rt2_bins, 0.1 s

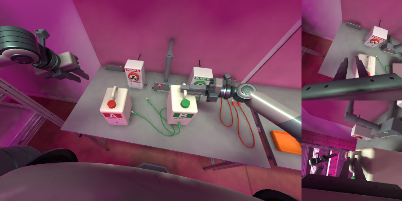R 542 -85 266, 13 96 -24, 5 -24 -97, 16. L 468 400 333, 46 4 -89, 42 -89 17, 31. Base. Camera 129 12 728, 56 10 -82, 17 -99 0

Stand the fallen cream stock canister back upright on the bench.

0 128 119 127 128 130 127 255 128 128 128 128 128 128 193 128 128 128
